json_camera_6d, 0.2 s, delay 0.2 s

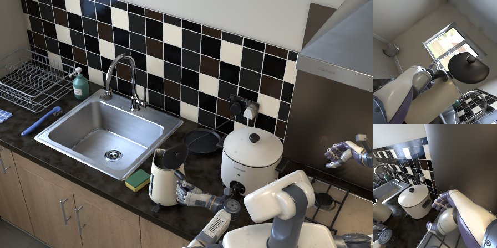R 499 125 1671, -70 45 55, 22 -60 77, 40, tips 15 19 124, 21 74 125, 4 74 125, -12 75 122, -28 77 110. L -12 218 1886, -46 -66 59, 88 -23 42, 0, tips 65 -95 79, 22 -48 81, 5 -46 73, -12 -46 73, -30 -55 80. Base. Camera 1479, 2 -79 -62
{"right": {"position": [0.499, 0.125, 1.671], "rotation": [-0.675, -0.664, -0.321, 0.222, -0.598, 0.770], "gripper": 0.040, "thumb": [0.015, 0.019, 0.124], "index": [0.021, 0.074, 0.125], "middle": [0.004, 0.074, 0.125], "ring": [-0.012, 0.075, 0.122], "little": [-0.028, 0.077, 0.110]}, "left": {"position": [-0.012, 0.218, 1.886], "rotation": [0.137, -0.714, -0.687, 0.877, -0.235, 0.419], "gripper": 0.000, "thumb": [0.065, -0.095, 0.079], "index": [0.022, -0.048, 0.081], "middle": [0.005, -0.046, 0.073], "ring": [-0.012, -0.046, 0.073], "little": [-0.030, -0.055, 0.080]}, "base": [0.000, 0.000, 0.000]}

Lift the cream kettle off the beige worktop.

{"right": {"position": [0.499, 0.125, 1.670], "rotation": [-0.675, -0.664, -0.322, 0.222, -0.599, 0.769], "gripper": 0.040, "thumb": [0.015, 0.019, 0.124], "index": [0.021, 0.074, 0.125], "middle": [0.004, 0.075, 0.125], "ring": [-0.012, 0.075, 0.122], "little": [-0.027, 0.077, 0.110]}, "left": {"position": [-0.008, 0.201, 1.857], "rotation": [0.209, -0.640, -0.739, 0.874, -0.218, 0.435], "gripper": 0.000, "thumb": [0.061, -0.097, 0.079], "index": [0.022, -0.046, 0.077], "middle": [0.005, -0.045, 0.068], "ring": [-0.012, -0.045, 0.069], "little": [-0.030, -0.054, 0.079]}, "base": [0.000, 0.000, 0.000]}
